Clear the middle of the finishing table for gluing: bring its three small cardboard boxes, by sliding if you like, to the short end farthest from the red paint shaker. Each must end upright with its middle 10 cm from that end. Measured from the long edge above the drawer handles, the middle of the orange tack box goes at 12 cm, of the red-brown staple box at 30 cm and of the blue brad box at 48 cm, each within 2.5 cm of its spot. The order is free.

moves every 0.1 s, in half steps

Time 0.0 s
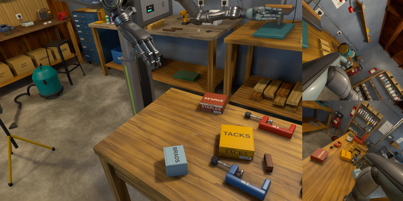C532 R483583459500600500577500436114t518487647i525624648m505625649r485625645l467623622e382499483 L680591619538498408408492462114t518513647i525376648m505376649r485375645l467377622e580608720

R495496504 L498498501
Rt500498500i500503499m500501500
Rt500490496i500512494m500507496r500503498l500501499
R497498502t499481490i500522487m500514491r500512493l499507496
R496498501t502475483i500525480m500524483r500522485l498516488
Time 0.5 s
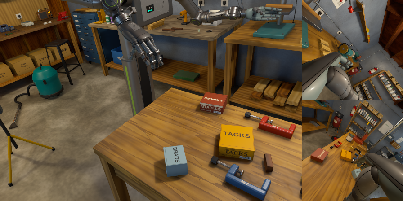C532 R483583459500600500577500436114t517473641i525640641m505635643r485633640l467625621e382499483 L680591619538498408408492462114t518513647i525376648m505376649r485375645l467377622e580608720

Rt501479483i500518483m500523482r500524483l498521483
Rt501487488m500514487r500514488l498519482
Rt497495494i500505495m500507493r500507493
Rt499498497r500505495
Rt500500499i500499501m500500501r500502499l500502498
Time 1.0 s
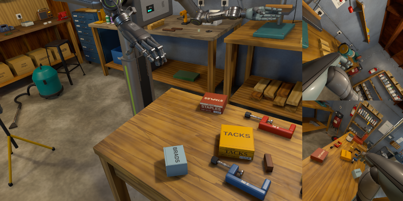C532 R483583459500600500577500436114t517456625i525654626m505655626r485654623l465646603e382500483 L680591619538498408408492462114t518513647i525376648m505376649r485375645l467377622e580608720

R498498497499502498500t501504502i500494505m500495504r500495505l501495505
R502502493499504498500t500507507i500494506m500492508r500494505
R509508493500504497500t500509509i500494505m500495505r500493505l501496504
R515512493502504496500t500504506i500495505m500495505r500495504
R517514492502504496500t500504504i500495504m500496503
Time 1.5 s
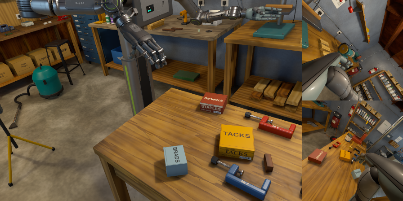C532 R485585457502600500575499434114t518465634i525646634m505646634r485646631l466641608e378519480 L680591619538498408408492462114t518513647i525376648m505376649r485375645l467377622e580608720

R521516491501504494500t500504502i500497502m500497501
R531522484501508492500t500499499m500498501l500501499
R540528477503514488500t500501500i500499500l500500501
R548534470505518486500t500505502i500495502m500498501
R559542465507522482500t500500501i500500501m500500501l500500501
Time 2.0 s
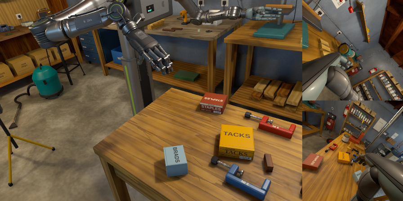C532 R493590452509600502569495428114t518469636i525641636m505643636r485645632l466640609e383548478 L680591619538498408408492462114t518513647i525376648m505376649r485375645l467377622e580608720

R565550460506528478500t500501501i500501500m500499500
R569552459506532475500t500505503i500498501m500498501l500501499
R569552459506534472500t500498499i500501500m500501500
R566550461506536472500t500497498m500501500
R563548461506536472500
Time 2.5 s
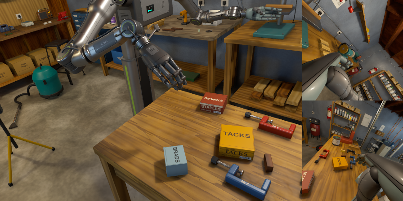C532 R509601443528596504549489413114t518468636i525643636m505643637r485645632l466641608e399580481 L680591619538498408408492462114t518513647i525376648m505376649r485375645l467377622e580608720

R559546462506536472500
R559546462506534472500
R557546463506534472500
R557546463506536472500
R559546465506536472500
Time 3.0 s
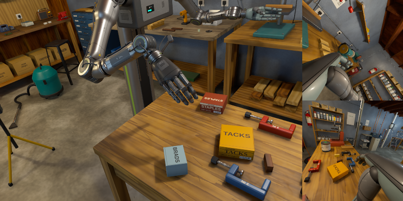C532 R522611434547588500523488403114t518468636i525643636m505643637r485644632l466641608e415600488 L680591619538498408408492462114t518513647i525376648m505376649r485375645l467377622e580608720

R559546465505536471500
R560548463505536471500
R562550462506536472500
R565550460506536472500
R568552457506536472500
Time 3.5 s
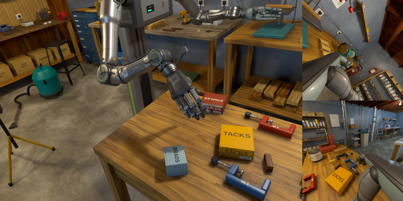C532 R537621426563577491496492400114t518468636i525643636m505643637r485644632l466641608e432613497 L680591619538498408408492462114t518513647i525376648m505376649r485375645l467377622e580608720

R573558456506536472500
R580560453506536472500
R585564449505534474500
R588566447503530478500
R579560452501520484500
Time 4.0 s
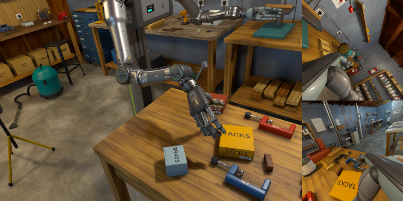C532 R555634415572566479472499404114t518468636i525643636m505643637r485644632l466641608e454618504 L680592619538498408408492462114t518513647i525376648m505376649r485375645l467377622e580608720

R567548459
R542530473
hold
hold
R495496496500502500500
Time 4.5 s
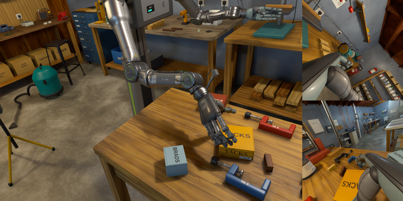C532 R563640410573564477470500405114t518468636i525643636m505643637r485644632l466641608e465615503 L680591619538498408408492462114t518513647i525376648m505376649r485375645l467377622e580607721

hold
R496498498
R498506497
R502520493500498500500
R505536491
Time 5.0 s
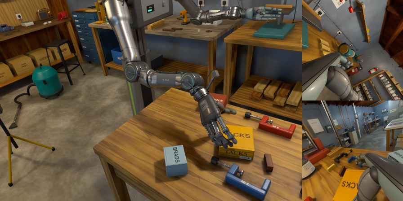C532 R563641410573564477470500405114t518468636i525643636m505643637r485644632l466641608e466615503 L680592619538498408408492462114t518513647i525376648m505376649r485375645l467377622e580608721

R505552491
R504558492500498500500t500503501i500495503m500497502r500497502l501497503
R502552496t500507504i500492506m500494505r500494505l501493506
R502538499t500510506i500489507m500491507r500491507l501491508
R498522501t500511507i500489507m500490507r500490507l500490508
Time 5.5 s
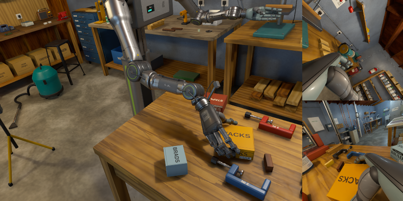C532 R564652408573564478471500404114t518476640i525634643m505636642r485637638l467634614e469615504 L680592619538498408408492462114t518513647i525376648m505376649r485375645l467377622e580608721

Rt500507504i500489507m500489507r500489507l500501499 L497498502
Rt500499500i500489506m500489506r500498501
Rt499490493i500501499m500489503r500503498
Rm500489501
R498502501t500506502i499495501m500502499r500499500
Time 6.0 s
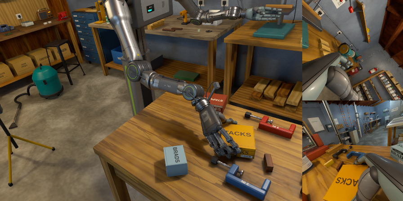C532 R564652408573564477471499404114t518469637i526628647m505622648r485635639l467636612e469615504 L680592620538498408408492462114t518513647i525376648m505376649r485375645l467377622e580607721

R498502501502500499500t500520508i499491503m500501500r500499500
Rt500525509i499489503m500498500r500498501
Rt499519506i499490503m500497501
Rt500516505
Rt501514505m500498501r500499500
R497502500m500497500
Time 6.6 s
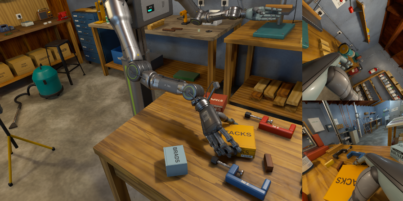C532 R564652408574564477471500404114t517479643i526626648m505623649r485633640l467636612e469615504 L680592620538498408408492462114t518513647i525376648m505376649r485375645l467377622e580607721

R486502505
R473502514
R451502528
R428502541500498500500t500513504i497489503r500501500
R406500552
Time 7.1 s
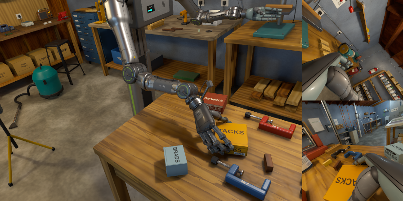C532 R557652413574564478471499404114t518479643i527626648m505623649r485633640l467636612e462619507 L680592620538498408408492462114t518513647i525376648m505376649r485375645l467377622e580607721

R393502561502496499500
R386502565
R384502569503494500500t501512503m500497501r500499500
R386502575
R390502580503494500500
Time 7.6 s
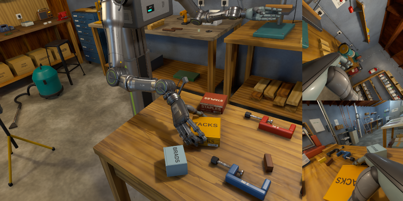C532 R534652427574564479474499403114t518480643i526625648m505623649r485632640l467636612e437626517 L680592620538498408408492462114t518513647i525376648m505376649r485375645l467377622e580608721

R396502588502494499500
R404502598503494498500
R414502605503494498500
R425500612503494500500
R437500617503494500500i497488504m501495501r500501500
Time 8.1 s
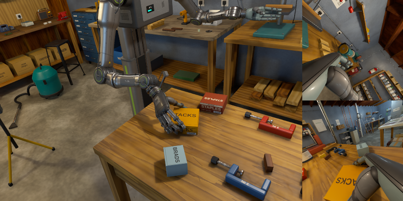C532 R517652449575564482478499402114t518481643i526625648m504624649r485632640l467636612e415629534 L680591619538498408408492462114t518513647i525376648m505376649r485375645l467377622e580608720

R447500624503494500500
R457500627
R466500630503494498500t499510503i498484504r500499500
R473500632503494498500
R476500632502494499500i498486504m501494501
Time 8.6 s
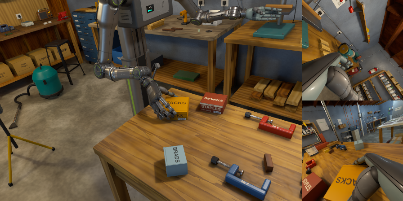C532 R509652475575564485481499402114t518481643i526625648m505624649r485632640l467636612e407632560 L680592620538498408408492462114t518513647i525376648m505376649r485375645l467377622e580608720

R477500624
R480500612503496500500i497485504r500501500
R483500589i497486504
R487500568i497487503
R490502543
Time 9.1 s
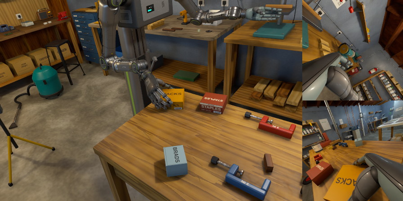C532 R506652495575564486483499401114t517480643i526625648m505623650r485633640l467636612e410630588 L680592620538498408408492462114t518513647i525376648m505376649r485375645l467377622e580608720

R493502523
hold
hold
Rt502512503m500496500
hold
R496500501t501507502i498493502m500498500
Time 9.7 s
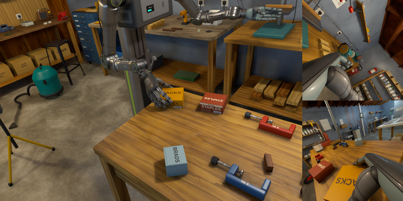C532 R506652497576564486483498401114t517481643i526625648m505623650r485633640l467636612e411630593 L680592620538498408408492462114t518513647i525376648m505376649r485375645l467377622e580608720

R496498501t500501500i500499500m500499500
R496496501t500499500i500501500m500501500r500501500
Rt500498499r500501499l500501499
Ri499501499m500501499r500502499l500502498
Rt500499499i499501499m500501499r500502498l500502498
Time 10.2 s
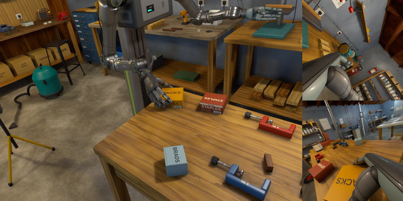C532 R506651497575564487483500401114t517478642i527626648m505625649r485634639l467637612e411630592 L680592620538498408408492462114t518513647i525376648m505376649r485375645l467377622e580608720

Rt497496497i499505497m500504497r500505497l499504496
Rt506492494i499513492m500511493r500508494l498507493
Rt503489492i499518487m500511492r500508494l497509491
Rt499489494i499516487m500514491r500507493l498508491
Rt498493495i500509492m500510493r500508493
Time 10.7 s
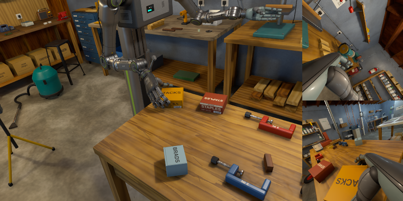C532 R506651497575564487483500401114t519467635i525641637m505638640r485644631l464647601e411630592 L680592620538498408408492462114t518513647i525376648m505376649r485375645l467377622e580608720

Rt499497498i500503498l499502497
Rt501501500r500503498
Rt500502502r500500501l500500501
Rr500498502
Rt500500501r500497503l501498503
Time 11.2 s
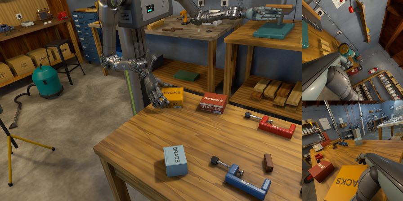C532 R506651497575564487483500401114t518465635i525644635m505644636r485649628l463649599e411630592 L680592620538498408408492462114t518513647i525376648m505376649r485375645l467377622e580608720

R502490499
R510472497r500498502l501498502
R522448496t500502500i500497502m500498502r500498502l501497504
R537424492t500503501i500499500m500501500r500496503l502495506
R555416486500498500500t500503501i500498501m500499500l502494507
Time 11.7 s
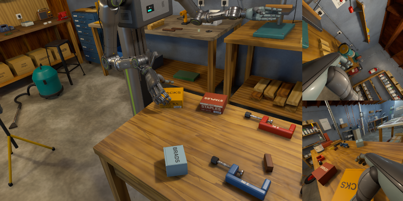C532 R509644497575564487483500401114t518466635i525642636m505643637r485645632l465644605e415631590 L680592620538498408408492462114t518513647i525376648m505376649r485375645l467377622e580608720

R574424475t500501500i500499501m500499501l500500501
R594448465500496500500t500501500i500501499m500499500l500499501
R607476455501494502500t500503502i500499501m500498501l500498502
R613500450500492503500t500508505i500496502m500497501l501497503
R614510447500492503500t500509505i500494503m500496501
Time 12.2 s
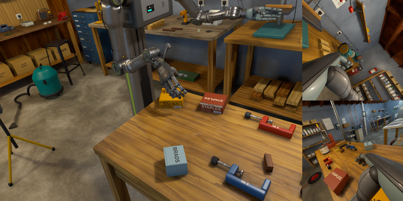C532 R529635489575565490486500401114t518471638i525641637m505642637r485643633l466640609e435637575 L680592620538498408408492462114t518513647i525376648m505376649r485375645l467377622e580608720

R612516449500494503500t500494497i500501500m500501501
R609516451500496503500t500495497i500503499m500502500
R600514456500496503500t500498498i500502499m500501500
R583512463t500498499i500501500m500501500
R558508473t500499499
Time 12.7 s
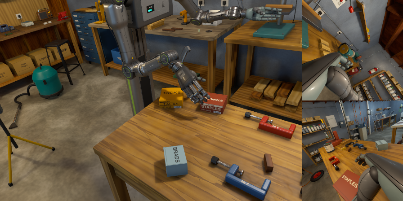C532 R552638479574567493491500400114t518471637i525641637m505642638r485643633l467639610e452637560 L680592620538498408408492462114t518513647i525376648m505376649r485375645l467377622e580608720

R531504484m500501500
hold
hold
hold
hold
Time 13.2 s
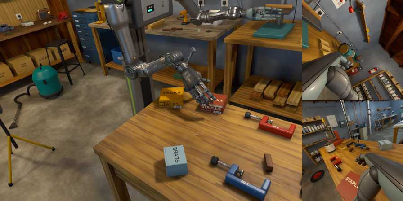C532 R556639477574567493491500400114t517470637i525642637m505643638r485643633l467639610e456636558 L680592620538498408408492462114t518513647i525376648m505376649r485375645l467377622e580608720

hold
hold
R494500499
R493498501
hold
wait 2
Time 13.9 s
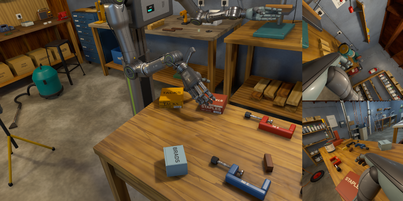C532 R555639477574567493490500400114t517470637i525642637m505643638r485643633l467639610e455636558 L680592620538498408408492462114t518513647i525376648m505376649r485375645l467377622e580608720

R507516499500504500500
R514534499500508500500
R522552498501510502500
R520562500500508500500t501502501i500497502m500497502r500499501l500499501
R513558500t501505503i500494504m500494504r500496504l500496504
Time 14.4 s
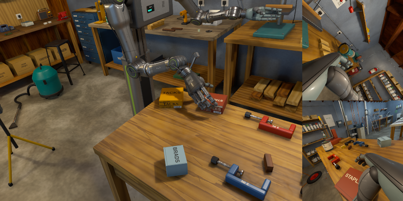C532 R559648477573567489486500401114t517471637i525640638m505641639r485642634l467639610e458636561 L680592620538498408408492462114t518513647i525376648m505376649r485375645l467377622e580608720

R504550499t501508505i500491506m500491506r500492506l500492507
R500530500t500510507i500489507m500490507r500490507l500490508
R497514500t500508505i500489507m500489507r500489507l500490508
Ri500489506m500489505r500489506l500490506
Ri500489503m500489502r500489503l500491505
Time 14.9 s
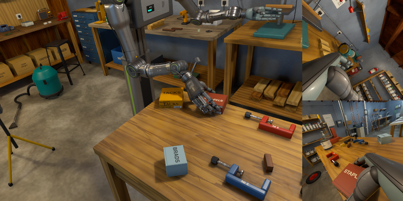C532 R560653477574567489485500401114t518482644i525625648m505625649r485626644l467621623e458636563 L680592620538498408408492462114t518513647i525376648m505376649r485375645l467377622e580608720

Rt500503502i500488502m500489501r500489501l500493504
Rt500506503i500502499m500489500r500489500l500495503
Rt500509503i500506499m500489500r500489500l500495502
Rt500502500m500489500r500489500l500492503
Rt499507502i500491502m500498500r500498500l500499501
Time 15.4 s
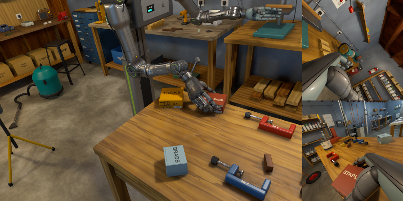C532 R560653477574567489485500401114t519485646i525625648m505612649r485609644l467610628e458636563 L680592620538498408408492462114t518513647i525376648m505376649r485375645l467377622e580608720

Rt499511503i500486502m500497500
Rt499519504i500486502
Rt499517504m500496500
Ri500491501m500494500
R497500500500500500500t498514503i500486501m500490500r500496500l500497501
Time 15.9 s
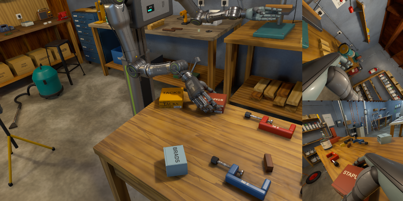C532 R560653477574567489485501401106t520491648i525617649m505614649r485611644l468612628e458636562 L680592620538498408408492462114t518513647i525376648m505376649r485375645l467377622e580608720

Rt497514503
hold
R492502493
R484502482t495516503i500489502r500497500
R469502463
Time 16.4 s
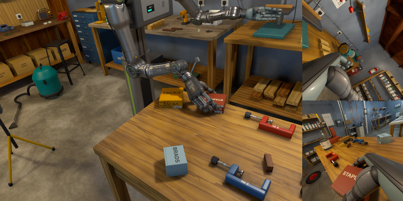C532 R559652476574567489485501401105t520490648i525614649m505611649r485608644l468609628e458636561 L680592620538498408408492462114t518513647i525376648m505376649r485375645l467377622e580608720

R454502444
R442502426498502501500t494516503i500491501m501494500r500499500
R431502411
R422502403
R414502399497502500500
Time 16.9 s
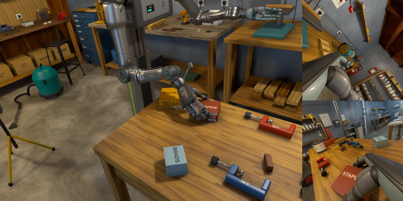C532 R547652460573567489484501401104t519490648i526613650m505611649r485608644l468609629e446635545 L680592620538498408408492462114t518513647i525376648m505376649r485375645l467377622e580608720

R408502404497502500500
R400502413497504500500t494515503
R389502429
R380502449498504501500
R372502475
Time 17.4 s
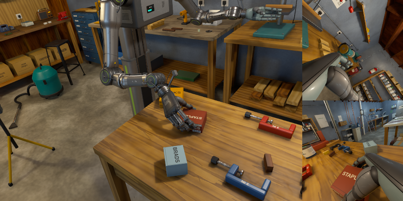C532 R525652445573567487482501402105t519490648i526613650m505611649r485608644l468609628e425630529 L680592620538498408408492462114t518513647i525376648m505376649r485375645l467377622e580608720

R369502500
R372502524497502500500
R376502543497504500500
R383502558t493515503
R386502565
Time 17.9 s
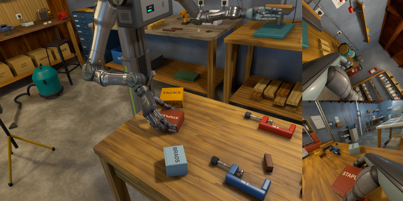C532 R500652451573567485479501402105t519490648i526614650m505611649r485608644l468609629e399623534 L680592620538498408408492462114t518513647i525376648m505376649r485375645l467377622e580608720

R393502568
R402504563497500500500
R418504554
R435504540t495514503i499490501r501497501
R455502527498500501500
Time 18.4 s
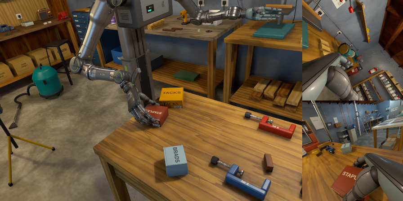C532 R483652463573567485478501402104t519490648i525614649m505611649r485608645l468609629e380615545 L680592620538498408408492462114t518513647i525376648m505376649r485375645l467377622e580608720

R474502515
Rr500499500
hold
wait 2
R496500501t497506502i500495501m500497500r500499500
R496496501t500499500i501500500m500499500r501500500
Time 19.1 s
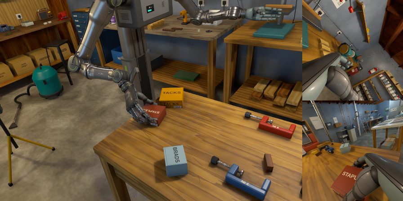C532 R481652464572567485478501402104t518491648i525614649m505611649r486609645l468609629e377614547 L680592619538498408408492462114t518513647i525376648m505376649r485375645l467377622e580608720

Ri500501500m500501500r500501500l500501500
hold
Rt499500500i500501500m500502500r500502500l500502500
Ri500502500m500502500r500502500
Rt499494497i500505500m500505500r500506500l500504498
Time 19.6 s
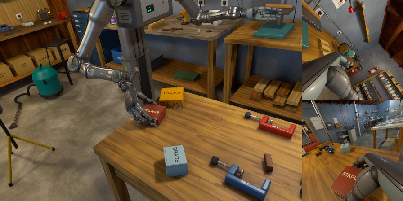C532 R481652464572567484478501402109t519488647i525617649m505614650r486611645l468611628e377614547 L680592619538498408408492462114t518513647i525376648m505376649r485375645l467377622e580608720

Rt499490494i500511497m500512499r500512500l500508496
Rt499489493i500511496m500515497r500516498l500509496
R498498501t500494497r500514497l499515492
R500498503t500499500l499511494
Rt500502502
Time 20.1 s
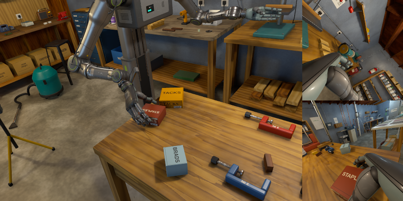C532 R481652464572567484478500402114t518479642i526629645m505630647r486630642l468623622e377614547 L680592619538498408408492462114t518513647i525376648m505376649r485375645l467377622e580608720

Rt500503502l499504497
Rt500503502
Rl499504497
hold
hold
R509478498
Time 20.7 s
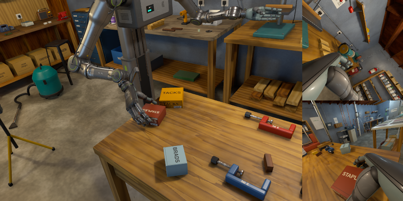C532 R481652464572567484478501402114t518482644i526629645m505630647r486630642l468624622e377614547 L680592619538498408408492462114t518513647i525376648m505376649r485375645l467377622e580608720

R518454497t500503501m499498501r499498501l499497502
R533426490t500506503i500497503m499494503r499495503l499495503
R541410481500504500500t500509503i499493503m500491502r500491502l499495503
R545416460499516498500t500509502i499490503m500490501r500490501
R542432440499528498500t500505501i500491502m500495500r500495500
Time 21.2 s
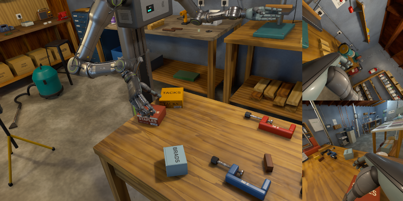C532 R488637459572567480473500404111t518491647i525620649m505619649r485620644l467618625e380613537 L680592619538498408408492462114t518513647i525376648m505376649r485375645l467377622e580608720

R535460427499538498500t500504501m500497500r500497500
R527480424499540498500
R521496426497542500500
R517502431496544498500t500501500m500499500
R517504434496544498500
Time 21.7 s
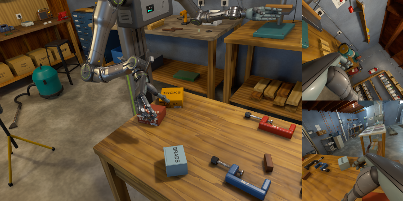C532 R493633443564566460447500415105t518495649i525617649m505618649r485618644l467618625e399621528 L680592619538498408408492462114t518513647i525376648m505376649r485375645l467377622e580608720

R517506437498544497500t500496499
R518504438499544498500t500500501i500497500m500498500
R516506439497544500500t500501500i499500500m500500501
R516504439497544500500i500501500
R516506439497544500500t500501499m500501500
